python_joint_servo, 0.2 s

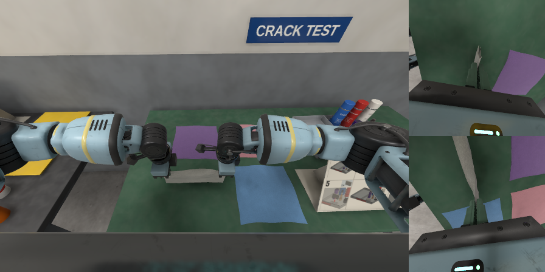R joints 86 25 -96 106 -112 81 -7, 411 -68 128, 13 1 -99, 99 1 13, 3. L joints 91 36 -102 112 70 -77 -9, 407 139 128, 13 1 -99, 99 1 13, 3. Torso joints 513. Base. Head 0 46. Camera 100 0 639, 70 0 -72, 0 -100 0
right.servo_j([1.493, 0.440, -1.667, 1.849, -1.956, 1.420, -0.124])
right.gripper.move(0.003)
left.servo_j([1.584, 0.625, -1.779, 1.959, 1.223, -1.338, -0.157])
left.gripper.move(0.003)
torso.move(0.513)
base.move(0.000, 0.000, 0.000)
head.move(0.002, 0.799)

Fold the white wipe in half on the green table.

right.servo_j([1.466, 0.446, -1.705, 1.914, -2.067, 1.406, -0.042])
right.gripper.move(0.005)
left.servo_j([1.552, 0.637, -1.810, 2.026, 1.099, -1.324, -0.071])
left.gripper.move(0.005)
head.move(0.000, 0.799)
